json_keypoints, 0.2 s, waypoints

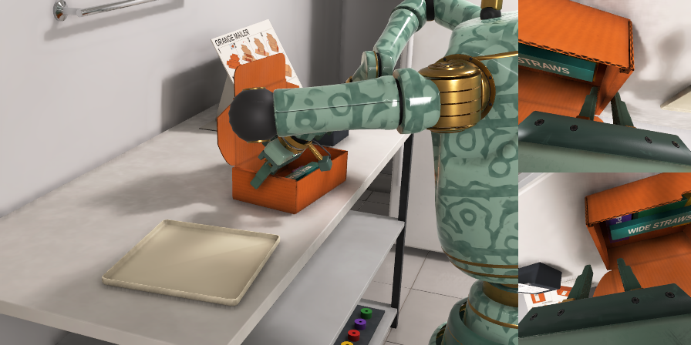R 506 -115 114, 59 1 -81, 0 100 1, 45. L 531 124 60, 59 1 -81, -2 100 -1, 25. Base. Camera -284 1415 632, 50 -79 -34, -84 -54 1
{"right": {"points": [434.5, -116.2, 210.4, 505.6, -147.9, 113.5, 505.5, -83.0, 114.0]}, "left": {"points": [459.9, 123.0, 157.4, 530.0, 146.5, 60.3, 531.1, 101.3, 60.6]}, "base": [0.0, 0.0, 0.000]}

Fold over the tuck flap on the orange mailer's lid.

{"right": {"points": [434.5, -116.2, 210.4, 505.6, -147.9, 113.5, 505.5, -83.0, 113.9]}, "left": {"points": [459.6, 122.1, 156.7, 530.1, 141.1, 59.7, 530.9, 104.7, 60.0]}, "base": [0.0, -0.1, 0.000]}
